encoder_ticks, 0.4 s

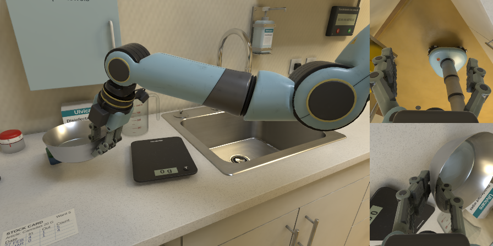R joints 39 -6 62 -10 -71 -79, 688 -198 109, 50 -6 -87, 86 -12 50, 5. L joints 52 0 60 0 -112 0, 615 241 194, 0 0 -100, 0 -100 0, 104. Torso joints 633. Camera 346 181 376, 29 -87 -40, -95 -32 0
2488,1976,2755,1931,1238,1153,5,2635,2048,2732,2048,779,2048,104,633

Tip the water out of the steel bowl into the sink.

2374,2027,2948,1895,1146,1301,0,2634,2048,2732,2047,779,2048,104,633
